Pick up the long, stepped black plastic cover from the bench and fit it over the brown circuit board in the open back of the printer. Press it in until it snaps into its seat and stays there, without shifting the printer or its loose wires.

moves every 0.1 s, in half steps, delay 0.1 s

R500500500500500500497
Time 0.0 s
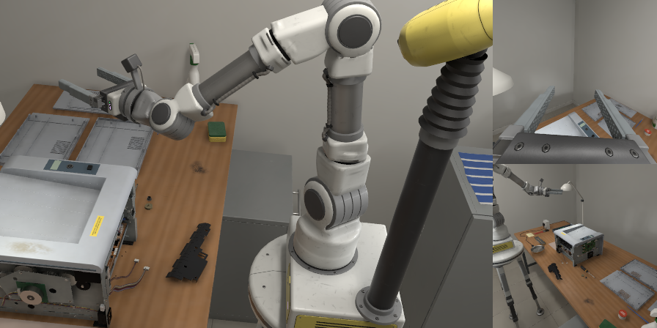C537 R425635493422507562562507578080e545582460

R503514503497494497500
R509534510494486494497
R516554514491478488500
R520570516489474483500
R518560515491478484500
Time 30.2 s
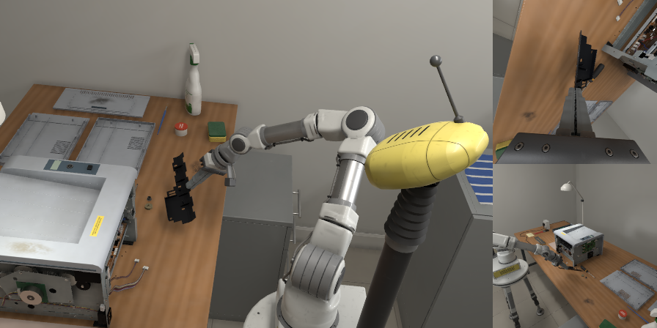C537 R476761571444581516421453461001e581673526

R504484548511506493500e478486496
R503492527
hold
hold
R500500500
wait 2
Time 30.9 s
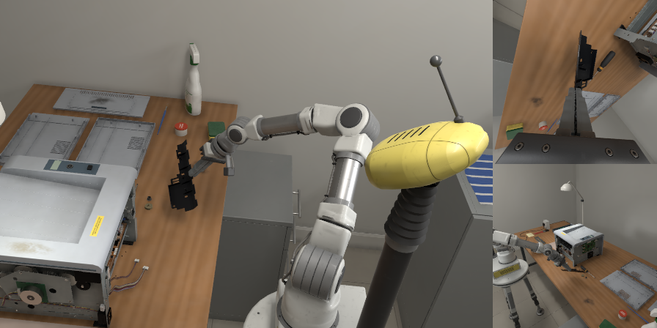C537 R477759578447582521418457461001e578672526

hold
Re484482490
Re468466482
Re463462478
R500500500e464468481
Re468472482
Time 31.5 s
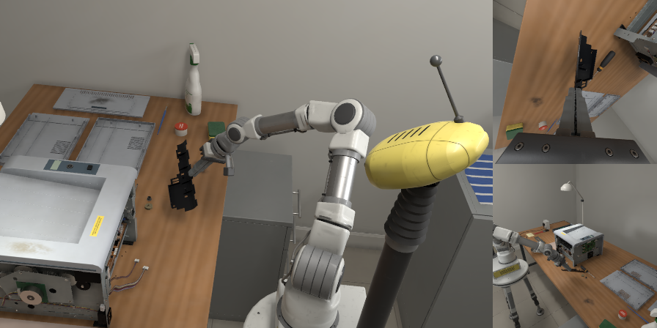C537 R477759578447582521418457461001e572665522

Re468476482
Re470478483
R500500500503498499500
R503500499506490496500
R505500498511482493500
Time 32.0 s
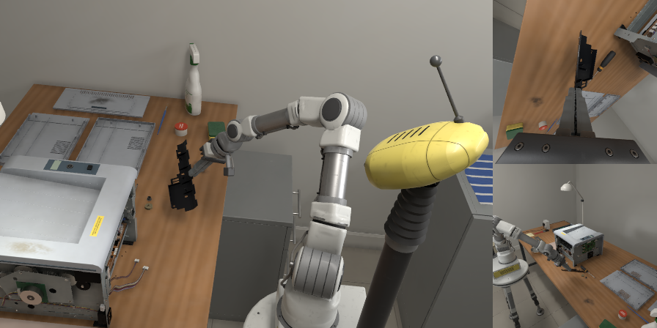C537 R477759578447582522418458460001e566661519

R503498499517474493500
R501500498522464491500
R500500500527456489500
R500500500530454487500
R500500500530452487500
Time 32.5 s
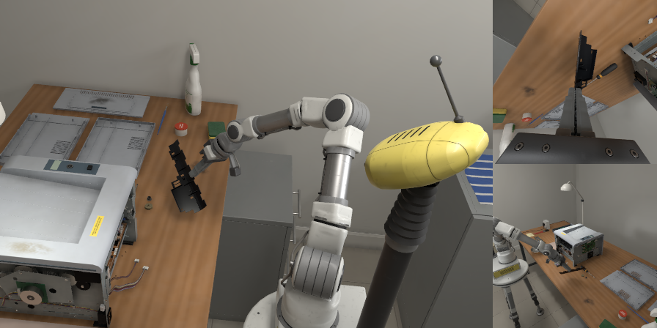C537 R477759578448583521433475430001e569663520

R500500500532450488500
R501500503532450488500
R498498499532452488500
R500498500530452487500
R501500498530452487500
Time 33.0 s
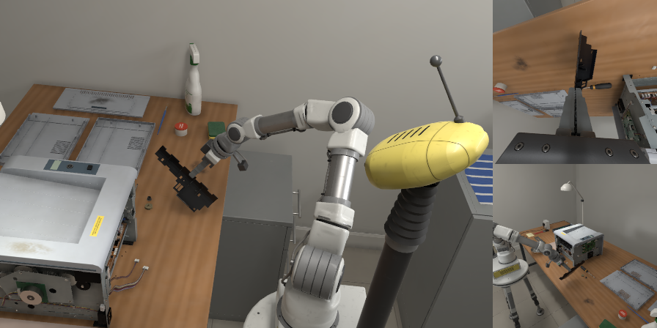C537 R477759578448582522469505405001e574667523

R500500500530452487500
R500500500530452487500
R499500502532452488500
R500500500532452488500
R501500498532450488500
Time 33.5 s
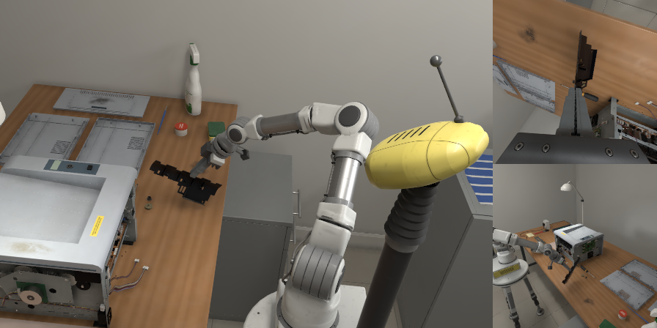C537 R477759578448582522514534407001e578671526

R500500500530450487500
R500500500530452487500
R500498500530452487500e510514508
R500500500530452487500
R499500502529454489500
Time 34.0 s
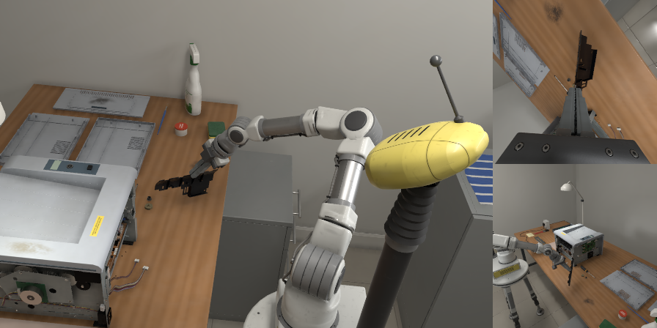C537 R477759578448583521555552435001e582677528

R500500500527458490500
R501500498522466491500
R498500499517476493500
R495504502512486502500
R487510508511492517500
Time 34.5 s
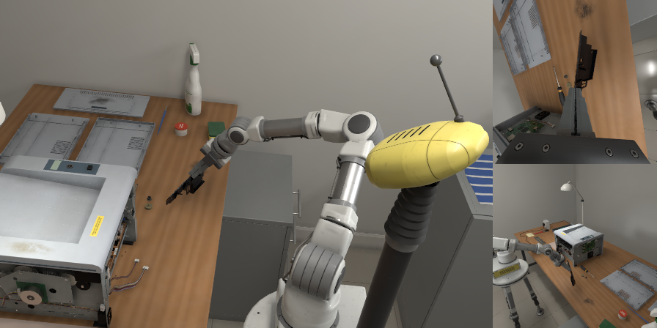C537 R477759578447582522575557467001e584680530

R479516512513496528500
R476516513514498533500
R474516512515498535500
R472520507512496536500e460472498
R472518507512494536500e429456498
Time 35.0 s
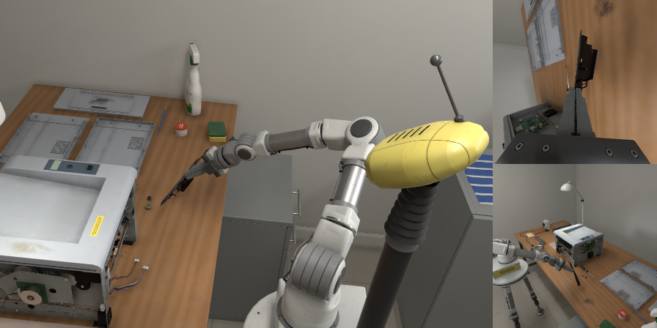C537 R472763581427563528558578477001e584682531

R476512515514496537500e441484511
R479510516514496537500e482536527
R479514516512498536500e510574538
R481516512511498534500e519586536
R487522508513500530500e514588533
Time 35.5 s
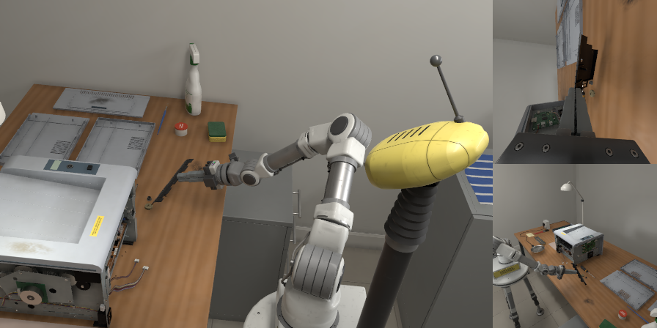C537 R465768584410533530531595489001e579691537

R497528503509500522500
R508530496504502512500
R518524492
R526518486500502500500
R529514485500504500500
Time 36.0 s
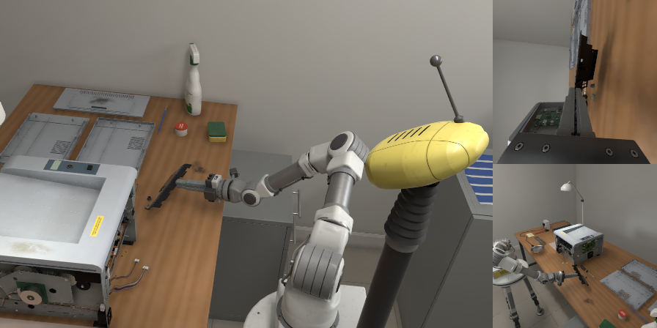C537 R467774583407519532518598494001e583702540

R527516484500506500500
R522516487
R516512491500504500500
R512510491
R508508494500502500500
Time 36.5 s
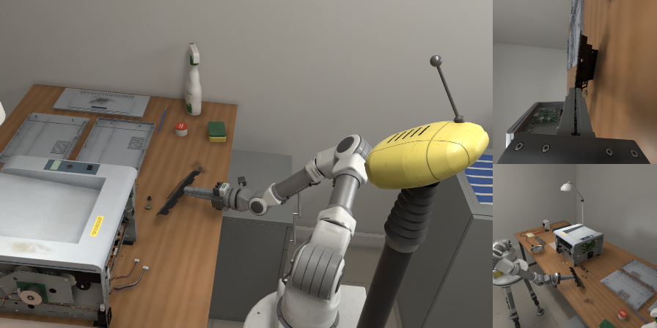C537 R472778580409519536517598493001e586704539

R505506498500502500500
hold
hold
R500500500
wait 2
R500500500500500500511
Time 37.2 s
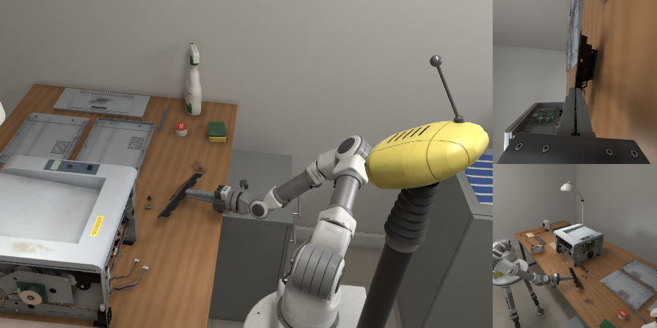C537 R473779579409519537517598493001e586704539

hold
hold
hold
R503500499500500500507
R505502498
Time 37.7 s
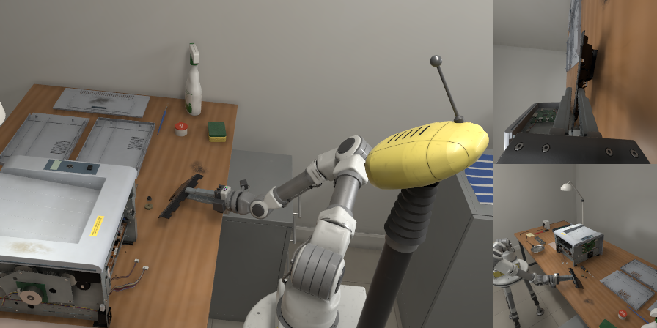C537 R473779579409519537517598493019e586704539

R510504497500500500508
R510508495
R512508496500500500509
R512508496
R513506494500500500511
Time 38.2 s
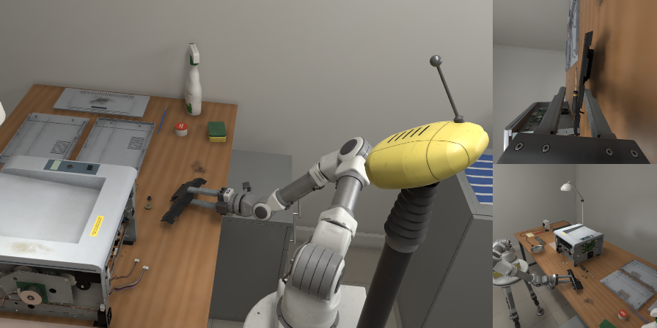C537 R476781578409519537517598493036e589705539

R513508494
R515508495500500500509
R513508494
R510506495
R505504498
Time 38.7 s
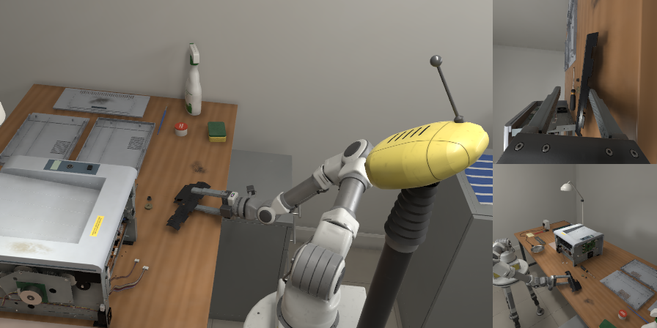C537 R480783577409519537517598493056e591706538

R500502500498500495500
R495502502493500483500e473454499
R490504505489500473500
R488506504486500467500e467438492
R488506504485500465500e470446489
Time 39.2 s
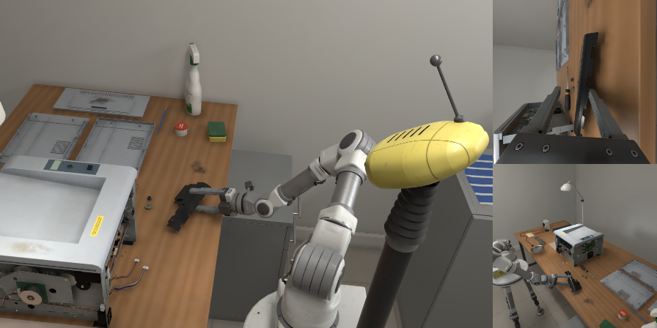C537 R478784577414536535534593486056e585696537

R490506503485500465500e457442489
R490508505487500466500e442440490
R492508506486500467500e440446489
R492510504486500467500e442456490
R492510504487500466500
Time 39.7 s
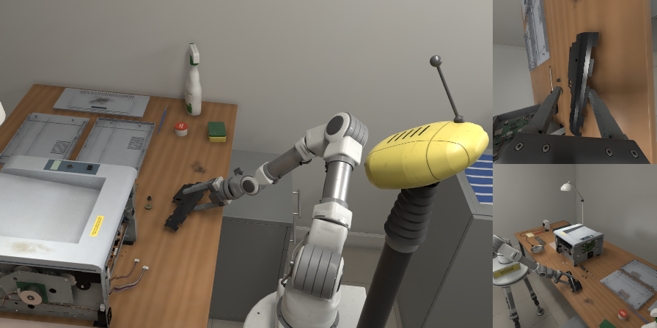C537 R476786578427562529557578476056e575684535

R490510503487500466500
R492510504487500466500
R495510502487500470500
R496510501490500475500
R503504499493500483500
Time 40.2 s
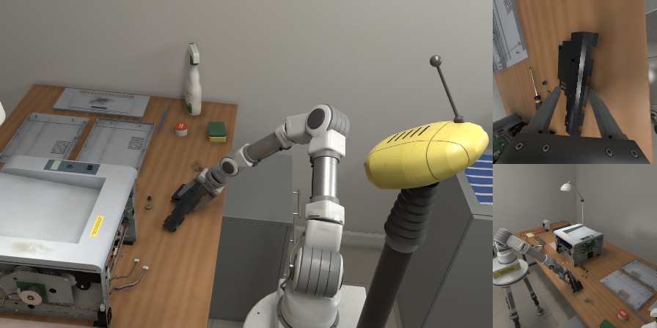C537 R474789579450584520578554468056e560678534

R515492493
R524474492
R520452492
R511440493497500497500
R501444490495500490500
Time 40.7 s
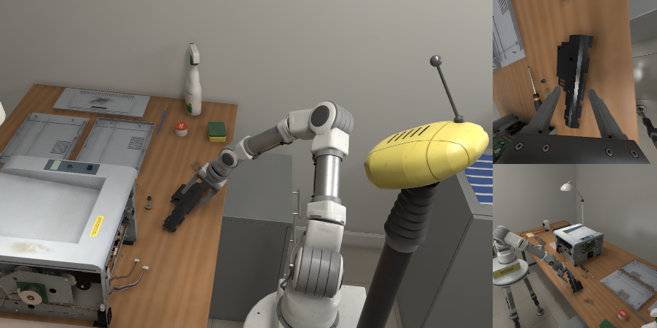C537 R478780577454587519580549467056e564673530

R495460485492500482500
R486484480490500475500
R483502477487500470500
R481510476486500467500e441518515
R484510479486500467500e448528520
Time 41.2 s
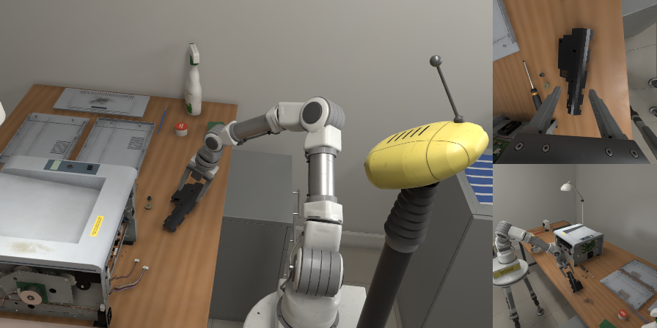C537 R475776572475596510589527463056e554671529

R484510479487500470500e446532519
R485508482490500475500e452528515
R490506488492500480500e467526514
R494504494496500488500e480518510
R496502494498500493500e488510504
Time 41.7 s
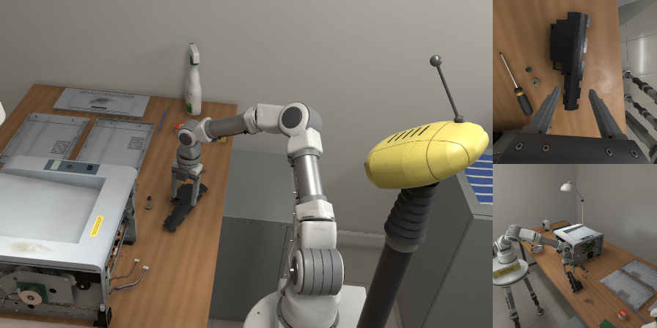C537 R472778568495600502592505462056e544678533

hold
hold
hold
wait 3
R495522502e497522514
R488544504498500499500e494542523
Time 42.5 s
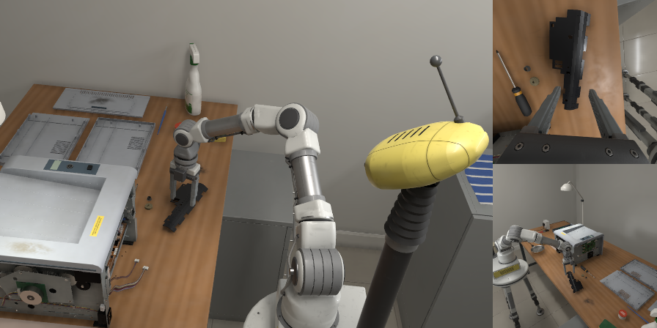C537 R471778568496600502592504462056e543680534

R488556504498502499500e489546524
R490550503
R495538502
R497524501
R500514500
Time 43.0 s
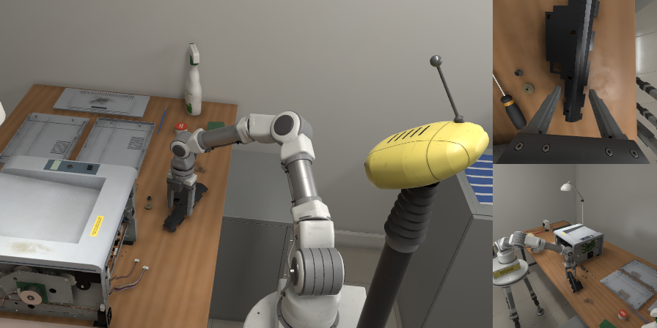C537 R469790569497600501592503461056e541688538

R500508500
hold
hold
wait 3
R500500500500500500460
R500500500500500500460
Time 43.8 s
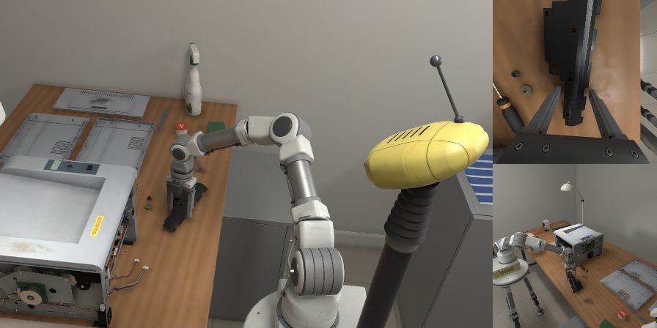C537 R469791569497600501592504461049e541689538

R500500500500500500460
R500500500500500500490
R500500500500500500490
R500500500500500500490
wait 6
R500476500
R503452499
R502434494501506498500
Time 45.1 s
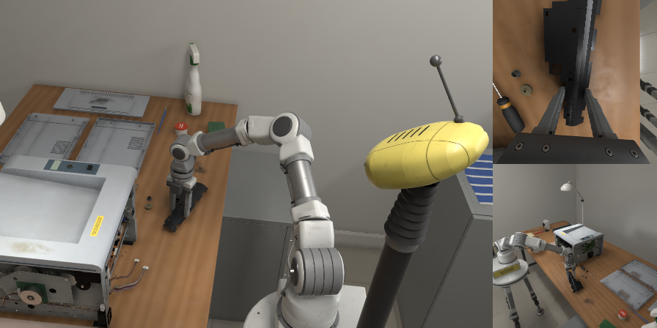C537 R469788569497600501592504461039e542686537

R502434488499512497500
R500448481497522497500
R501468475498532495500
R500488470496536494500
R500494470496538494500
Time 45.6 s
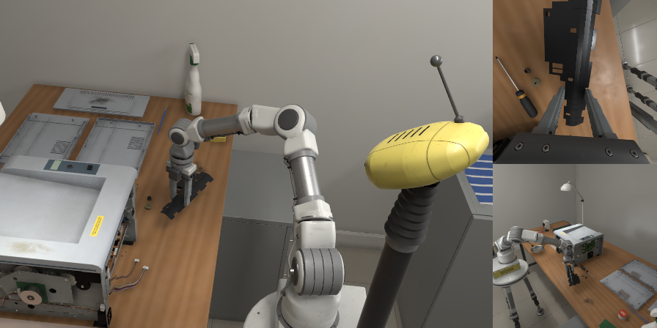C537 R469776564500600500583500445039e541678532

R501496473496538494500
R501496475496536494500e494498498
R501498475496536494500
R501500475495536496500
R501498475495538496500
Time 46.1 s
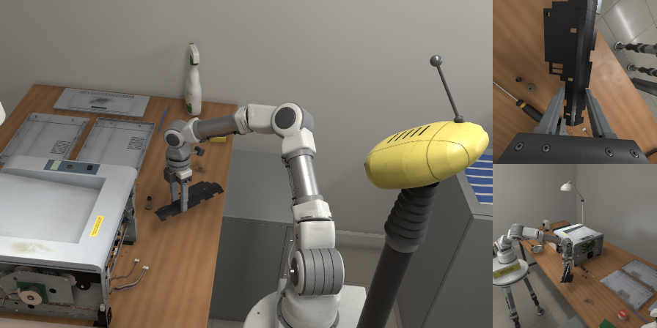C537 R470775558503600496563495422039e540677531

R504496478493538495500
R504496478492538497500
R504496478494536498500e508498501
R504496478494536498500e515502505
R504498478492536497500e514500503
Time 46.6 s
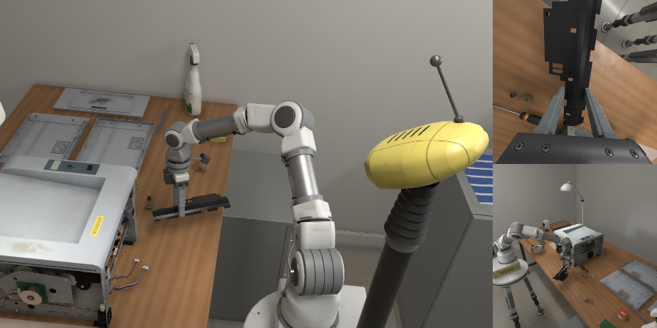C537 R470774551504599489530488405039e541675530

R507498481492538499500
R507496481494538500500
R507496481494536500500
R507498481494536500500
R509498480492538499500
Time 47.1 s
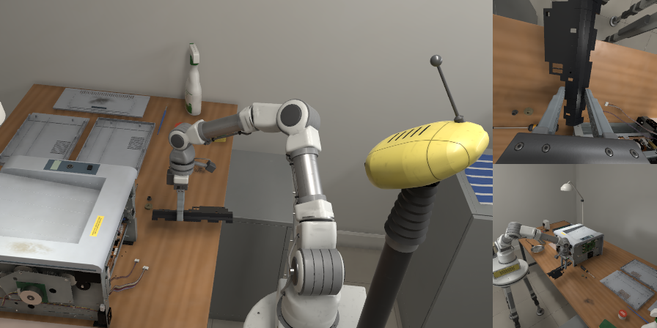C537 R472773546499598482496482402039e544673529

R511496481494538500500
R511498483494536500500
R509496482493536502500
R507496481492536504500
R505496480492538504500
